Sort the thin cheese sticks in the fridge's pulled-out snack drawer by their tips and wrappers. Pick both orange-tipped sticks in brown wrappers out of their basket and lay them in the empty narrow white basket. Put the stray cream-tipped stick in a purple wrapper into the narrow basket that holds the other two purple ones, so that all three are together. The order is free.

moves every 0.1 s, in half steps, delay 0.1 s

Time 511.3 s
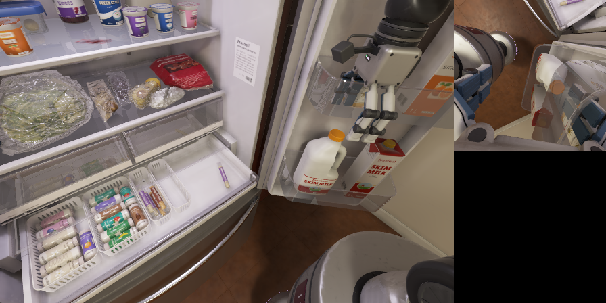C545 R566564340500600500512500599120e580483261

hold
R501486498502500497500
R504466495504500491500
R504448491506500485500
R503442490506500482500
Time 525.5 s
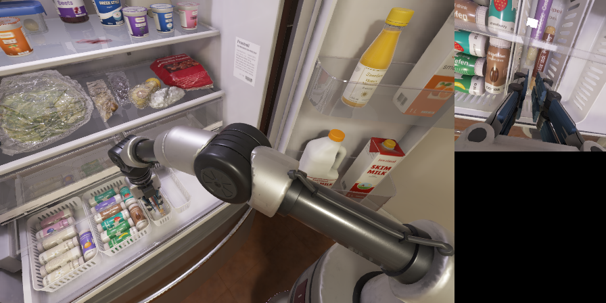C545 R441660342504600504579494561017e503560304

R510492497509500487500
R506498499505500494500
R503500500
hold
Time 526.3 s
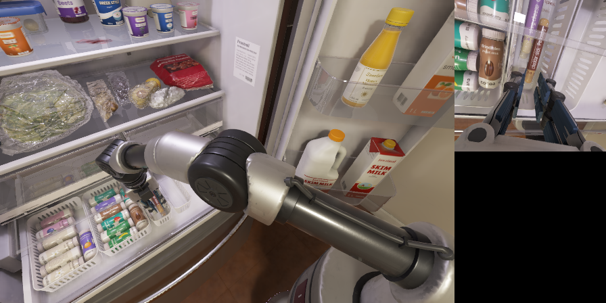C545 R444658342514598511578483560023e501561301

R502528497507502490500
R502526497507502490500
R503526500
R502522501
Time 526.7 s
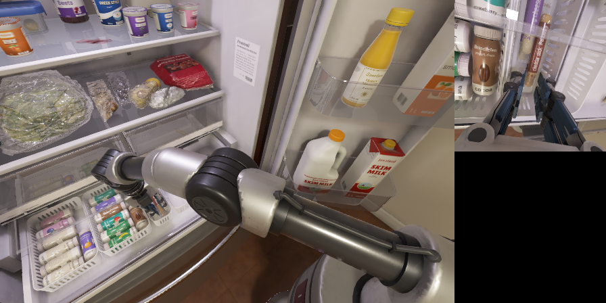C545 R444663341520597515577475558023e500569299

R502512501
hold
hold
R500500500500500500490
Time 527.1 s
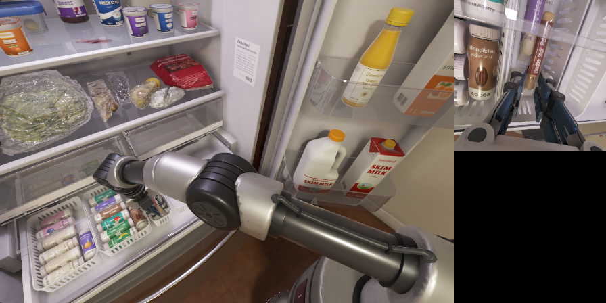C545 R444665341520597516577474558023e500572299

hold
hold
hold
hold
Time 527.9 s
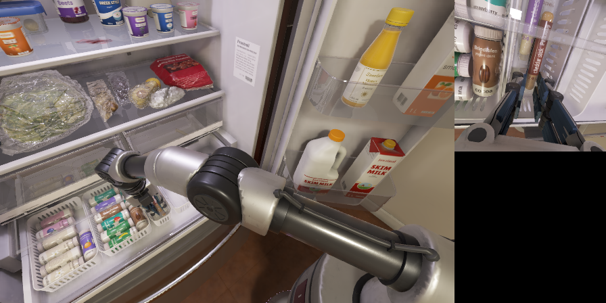C545 R444663341517598510578480560019e500570300

R515454479468500507500
R531452461469500505500
R547456448476500502500
R559462446483500500500
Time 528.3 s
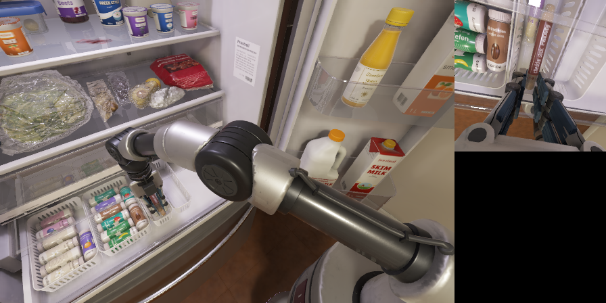C545 R448654336513599489579497561019e504560305

R557466469
R545470496
R524482508498500499500
hold
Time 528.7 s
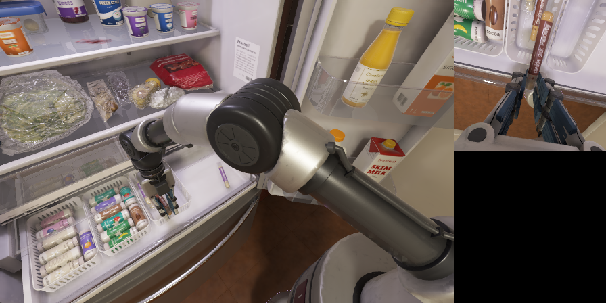C545 R458647331512598484579500562019e509542304

hold
hold
hold
R519498514
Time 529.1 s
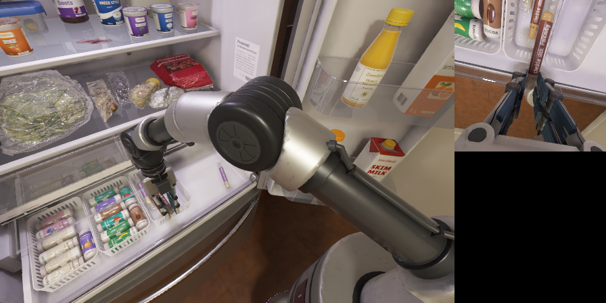C545 R459647332513598484579500562019e509541305

R538500533
R544514552
R533530563
R500536569
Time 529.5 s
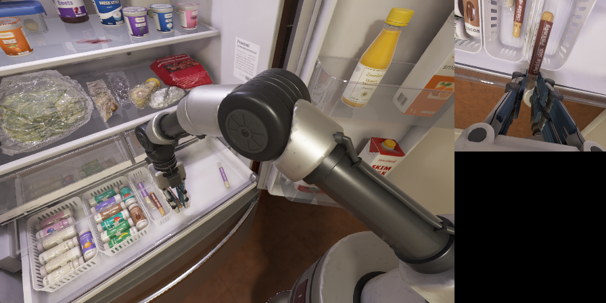C545 R465649339513598484579500562019e512540308

R464530573502498501500
R452532566501496508500
R456540554504494518500
R466546544504494528500
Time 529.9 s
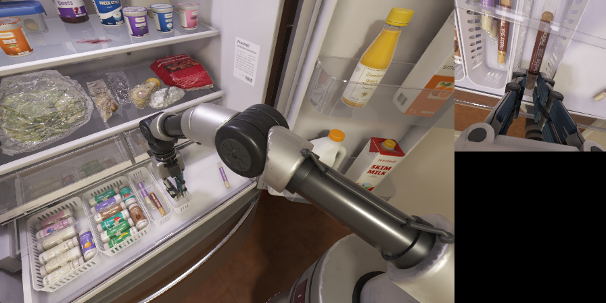C545 R459656353510598484578502563019e511558315

R471548533504496532500
R480544525502498528500
R485534517502500521500
R487526511504500515500
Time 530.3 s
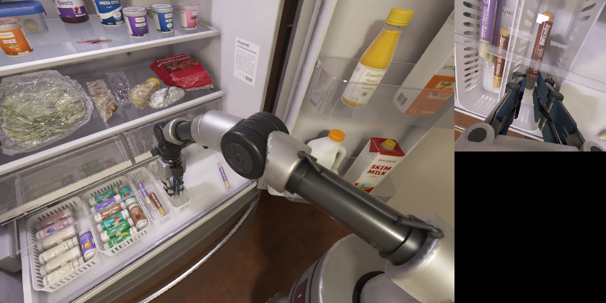C545 R454665359492599485574516565019e514565319

R491524506502502511500
R494518505500502507500
hold
hold
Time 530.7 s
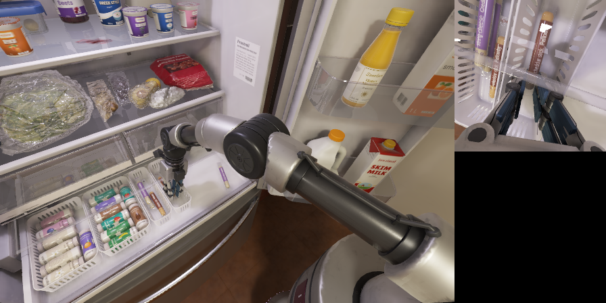C545 R452669361484598486573521565019e515566321

hold
hold
hold
R500502497
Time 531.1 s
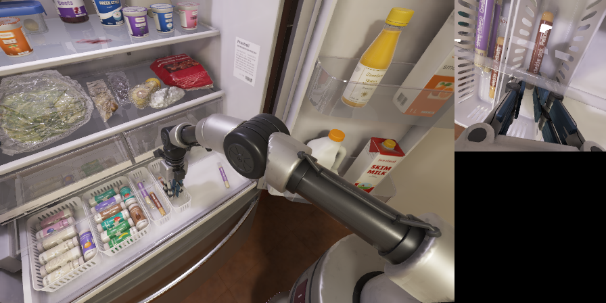C545 R452669361484598486573521565019e515566321

hold
hold
hold
R498502499500498500510
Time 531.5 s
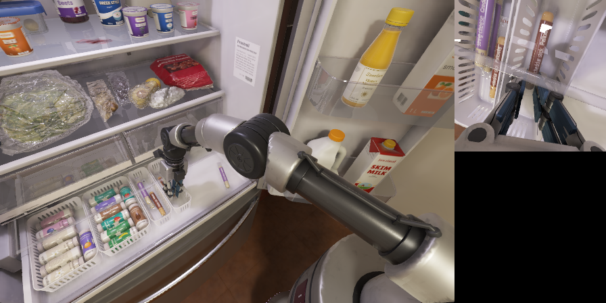C545 R452669361484598486573521565019e515566321

R498502499500498500504
R500502500500500500500
R500502500
R500498500
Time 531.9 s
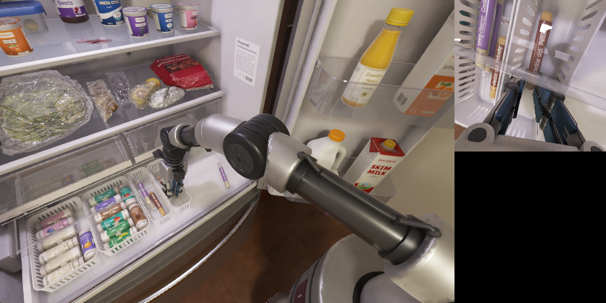C545 R452669360485598486573521565022e515566320

R502484501
R503464500502500497500
R506438499510504490500
R504426488516506482500
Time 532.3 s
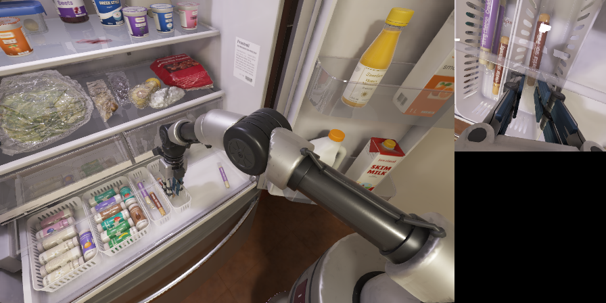C545 R453664360486598488574518565023e515563320

R493438465518506478500
R481462442520504475500
R469482421519504474500
R465494415518504476500
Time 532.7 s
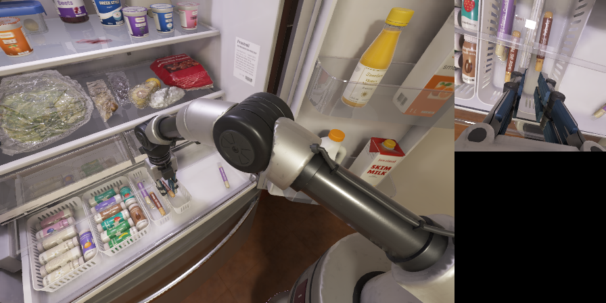C545 R451653352501600501578498563023e510551312

R469500431516504482500
R479502450512502487500
R489500475
hold
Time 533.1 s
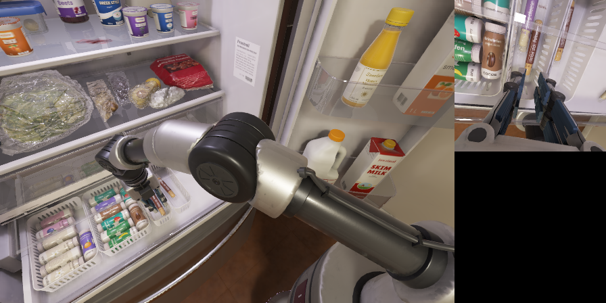C545 R445653339513599511578483560023e503552300

R500500500498500499500
hold
hold
hold
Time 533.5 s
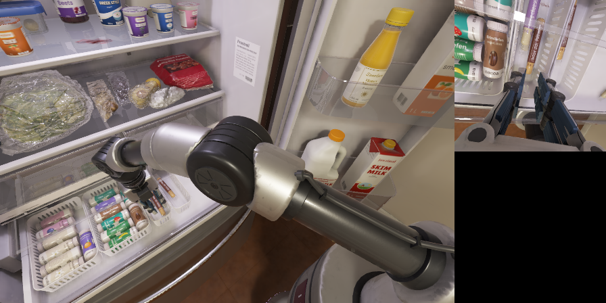C545 R445653339514598511578483561023e502553299

hold
hold
R500500503
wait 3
R500520500501500498500
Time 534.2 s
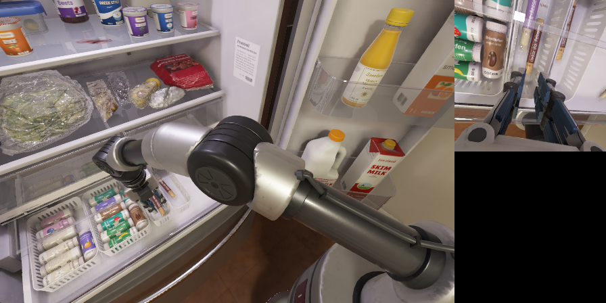C545 R445653339514598511578483561023e502554299

R500542500502500497500
R502558501504500495500
R503558502506500495500
R503548502
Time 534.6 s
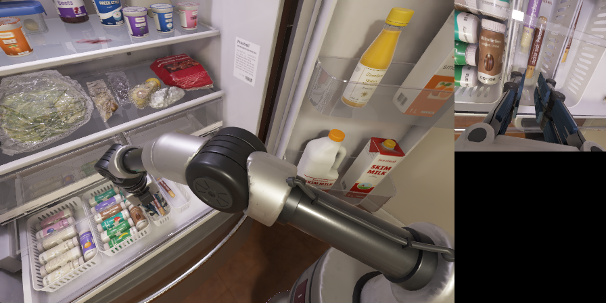C545 R445660339516598512577480560023e501560299

R502536501
R497516500496502505500
R497504498492504511500
R495496496489504515500
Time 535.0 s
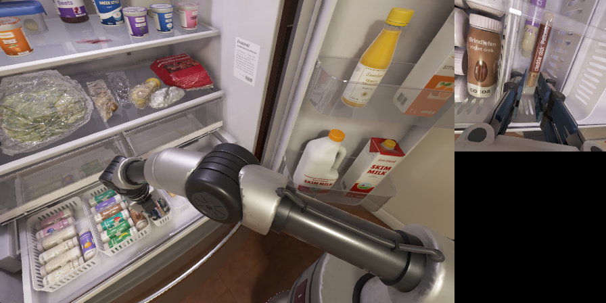C545 R446668340517598513577479560023e500567299

R497496498491504513500
R500498500496504505500
R505502504502504497500
R503510502504502495500
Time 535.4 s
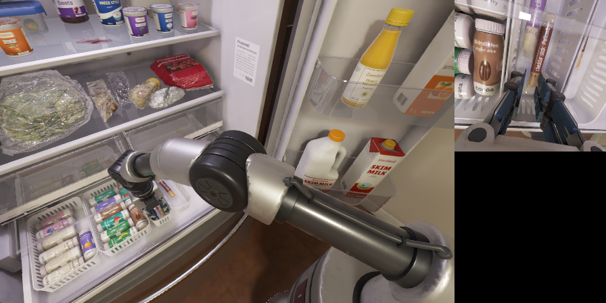C545 R445667339509599507580488558023e502562301

R502514501504500495500
R500512500
hold
R500502500
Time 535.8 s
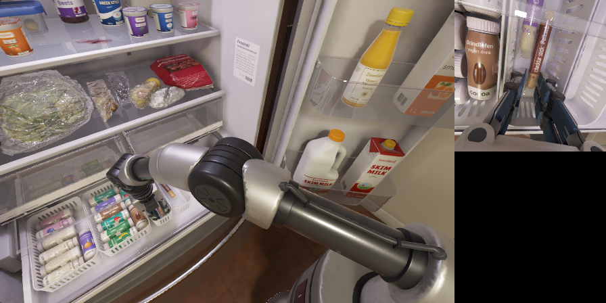C545 R445669340513599509581484557023e501565301

hold
hold
R500500500500500500490
hold
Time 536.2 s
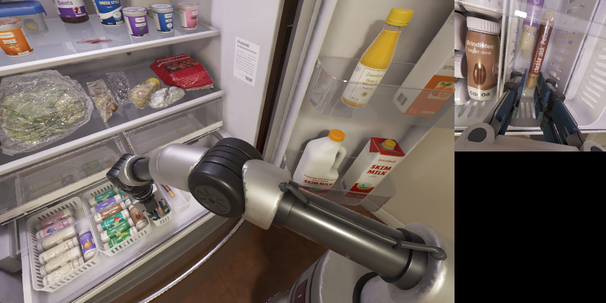C545 R445669340512599509580484557023e501565301

hold
hold
hold
hold
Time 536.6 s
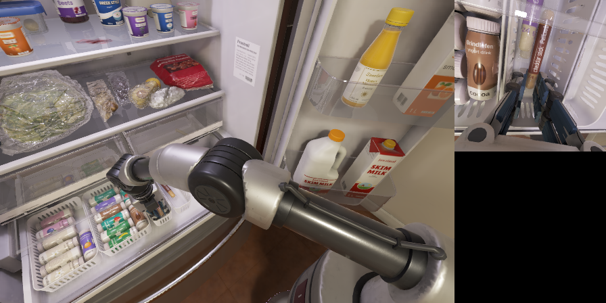C545 R445669340512599509580484557019e501565301

R499494502497500500500
R498482503492498504500
R498464503485498504500
R498444503477496501500
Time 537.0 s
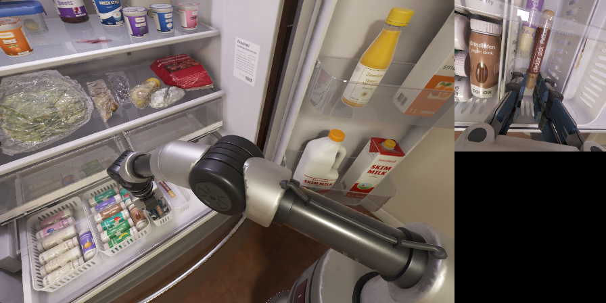C545 R445667340511599506580488559018e501565302

R505436494474496498500
R520438472475498497500
R538446458480500498500
R552456451485500497500
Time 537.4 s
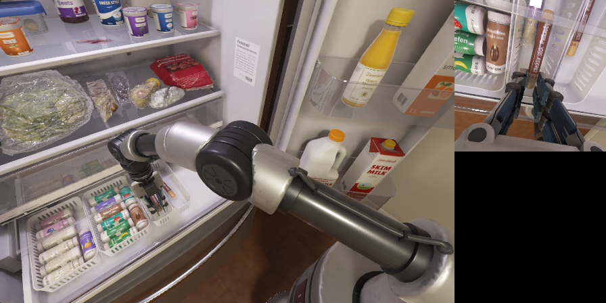C545 R447655337512599489579497561018e504560305

R556466464490500497500
R549470486
R532478503
R515490506
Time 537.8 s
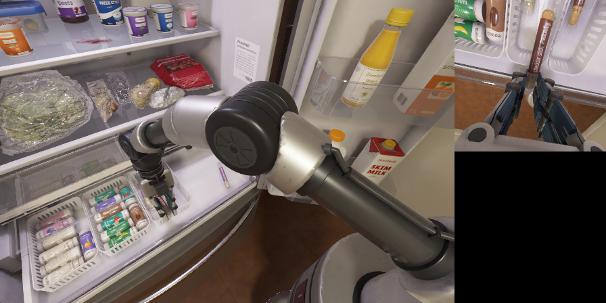C545 R458648331512598484579500561018e508543304

hold
hold
hold
R516498512
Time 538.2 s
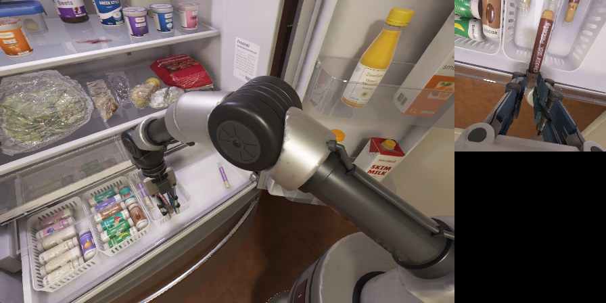C545 R459647332513598484579500561018e509541305

R533500526500498500500
R547510544
R543522556
R508530565500502500500
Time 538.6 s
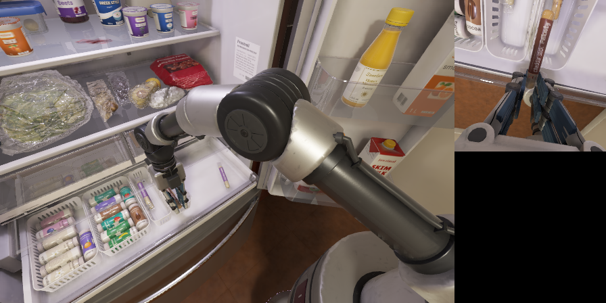C545 R466648338513598483578500562018e512540308

R470534569503504500500
R460544555514506498500
R473552534524506498500
R488550513531506498500
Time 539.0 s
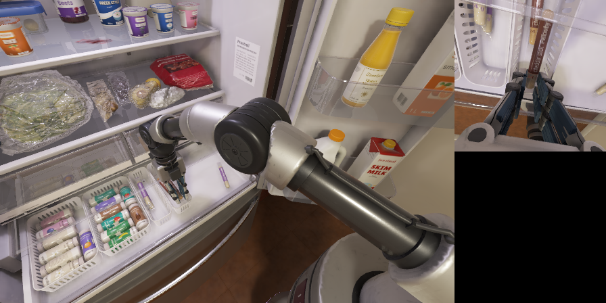C545 R462656350514598488580496559018e511554314

R496546502532504496500
R500540500525502496500
R501530498517500497500
R503526500511498498500
